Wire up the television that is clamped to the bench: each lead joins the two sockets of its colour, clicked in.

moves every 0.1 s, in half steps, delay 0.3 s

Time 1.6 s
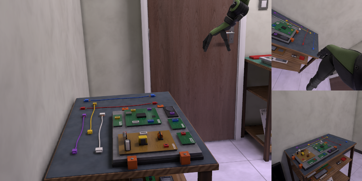C516 R603559634500600500403500524096t515488623i521606624m504606625r487607622e661455663

hold
Rm500498500
Ri498500500m500481499r500489501
Ri496500500m500456485r500458494
Ri495500500m502446462r502437467
Rm502461457r503451448
Ri498500500m502484470r502480459
Rr501497481
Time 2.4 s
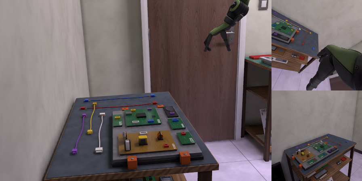C516 R603559634500600500403500524085t515488623i518605624m504571616r487575619e661455663

Rm500499494r500499493
Rm500500496r500500495
Rm500500497r500501496 B504500501
B516500503
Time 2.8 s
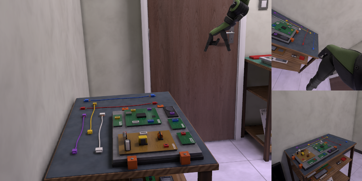C516 R603559634500600500403500524072t515488623i515605624m506544578r490540571e661455663

B532500505
B546500508
B556501510
B560501511
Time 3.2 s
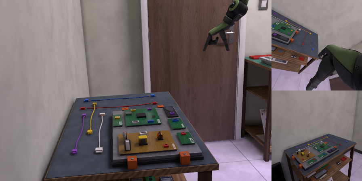C516 R598559635499600500403499523072t515488623i515606624m506544574r490540566e655455665

B559500509
B553500507
B543500507
B529500506
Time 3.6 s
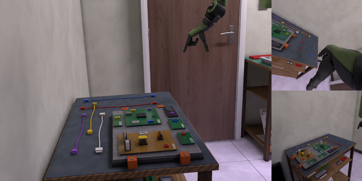C516 R573560638500600500402500521072t515488623i515606624m506544574r490540566e634455668

hold
B502500506
B498500514
B499500526
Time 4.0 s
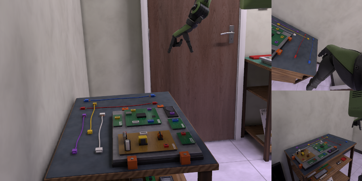C516 R555560640501600500402501519072t515488623i515606624m506544574r490540566e613455671

R494500499 B500500538
B501500548
B501500557
B500500564
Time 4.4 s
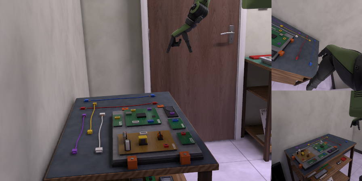C516 R552559634500600500401500513072t515488623i515606624m506544574r490540566e605455670

R504498496 B500500570
B500500576
R498500498 B500500581
B500500583
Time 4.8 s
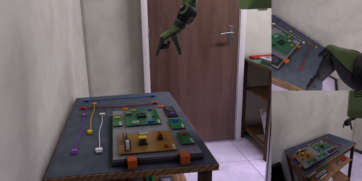C516 R538559620500600500400500497072t515488623i515606624m506544574r490540566e589455665

B500500584
B500500584
B500500581
B500500578
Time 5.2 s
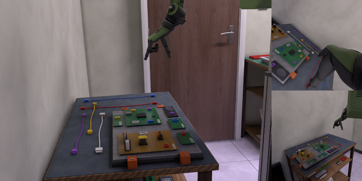C516 R521559592500600500404500471072t515488623i515606624m506544574r490540566e556455646

B500500572
B500500566
B500500558
B500500549
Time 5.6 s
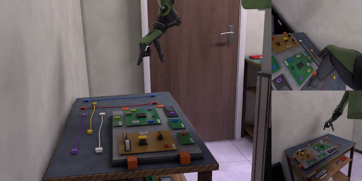C516 R513559565500600500413500451072t515488623i515606624m506544574r490540566e535455625

B500500539
R500500502 B500500528
B500500518
R500500502
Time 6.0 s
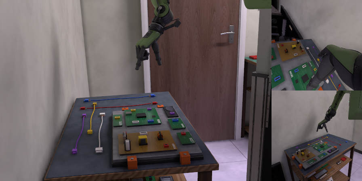C516 R511559546500600500421500438072t515488623i515606624m506544574r490540566e524455609

hold
hold
hold
R500500500
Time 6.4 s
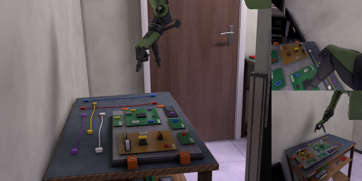C516 R511559543500600500423500436072t515488623i515606624m506544574r490540566e522455606

hold
hold
R485502506496512500500t500505501i500496501
R468502516490526501500t500512501i500489501
R442506532480546500500t500513501i500487501
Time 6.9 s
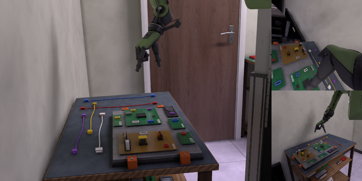C516 R511559543500600500423500436072t515488623i515606624m506544574r490540566e522455607

R424508548472562501500t500513500i500487500
R410508560470570503500t500512500i500487500
R410506568469570504500t500513500i500487500
R409508574469568506500t500513500i500488500
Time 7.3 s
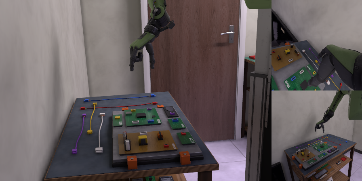C516 R500561548498599487408494462050t515502624i515591625m506544574r490540566e527461615

R414508581471564507500t500507500i500493500
R417506587477560509500t501525495i502475495m500500497r500500498
R423504592481556512500t500502500i500499500m501500500r500499500
R427502594482554512500t501509498i501492498m501500500r500500499e531544524
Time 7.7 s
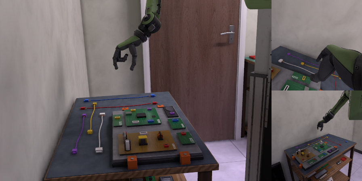C516 R484562561486595471401488506029t515516624i515577625m506544574r490540566e534469624

R432500597482550512500t500490502i499511502m500500502r500500501e530540520
R438498600484548514500t499493501e525536513
R442498602486546515500t499493501e523538511
R446494604486546515500
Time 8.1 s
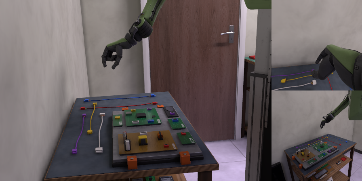C516 R465563583465587467414484549014t516526623i516567624m507544574r490540565e542479630

R448492605486546517500
R452490605486544518500
R457488608486544518500
R461482610486544520500
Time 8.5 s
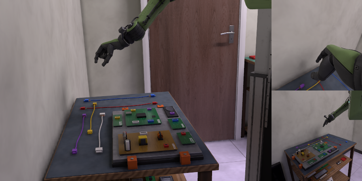C516 R453562605446579473437483576024t515520624i515574625m506544575r490540566e545486631

R465480611484544520500
R469478609483544522500
R476476606483542522500
R484480585488534517500
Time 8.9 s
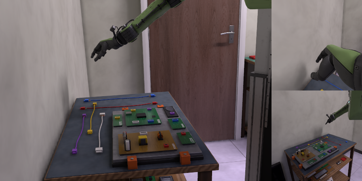C516 R445559628429568484466486593024t515520624i515574625m506544575r490540566e548493631

R493484558492524513500
R499490528
R501494508500504502500
hold
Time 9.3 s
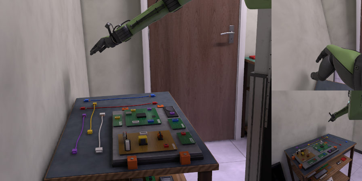C516 R440555646418558497491493599024t515520624i515574625m506544575r490540566e547498628

R500498498
hold
hold
hold
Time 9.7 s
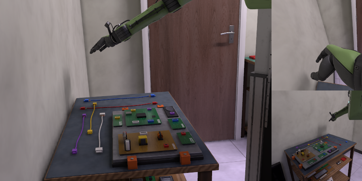C516 R440554648418557498493493599024t515520624i515574625m506544575r490540566e547498628

R500498498
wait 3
R500502500
R500508500e500510500
R500518500e500520500
R500530500e500530500
R500540500e500540500
R500550500e500550498
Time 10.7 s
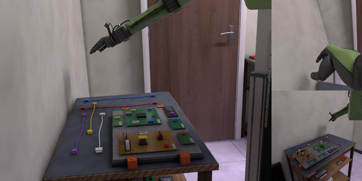C516 R440555647418557498493493599024t515520624i515574625m506544575r490540566e547498628

R500556498e500556496
R500554498e500556496
R500550500e500550498
R500546500e500548500
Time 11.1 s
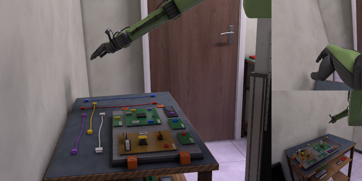C516 R440564648418557498493493599024t515520624i515574625m506544575r490540566e547506628

R500548500e500550498
R500548500e500548498
R500548500e500548498
R500546498e500548500
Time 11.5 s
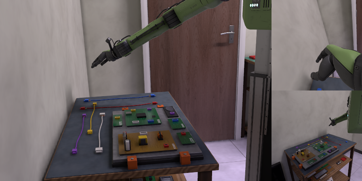C516 R440576648418558498493493599024t515520624i515574625m506544575r490540566e547519628

R500546498e500548500
R500550500e500550498
R500548500e500550498
R500550500e500550498
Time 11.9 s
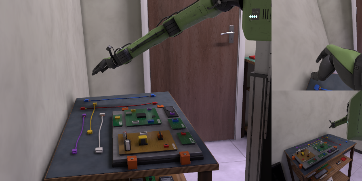C516 R440585647418558498493493599024t515520624i515574625m506544575r490540566e547527628

R500546500e500546500
R500548498e500548498
R500548498e500548498
R500548498e500548500
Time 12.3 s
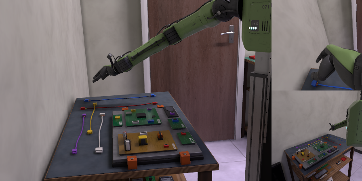C516 R440595648418558498493493600024t515520624i515574625m506544575r490540566e547537628

R500546500e500546500
R500542500e500542502
R500534500e498536504
R500522500e500524502
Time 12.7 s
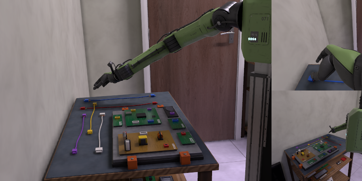C516 R440606647418558498492493599024t515520624i515574625m506544575r490540566e547549628

R500512500e500514502
hold
hold
hold
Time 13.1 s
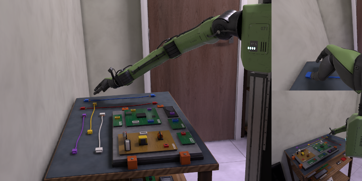C516 R440611648418557498492493599024t515520624i515574625m506544575r490540566e547555628

R488506497496502500500
R474514495494504497500
R462524494495504493500
R460528493495500489500
R464528494495498489500
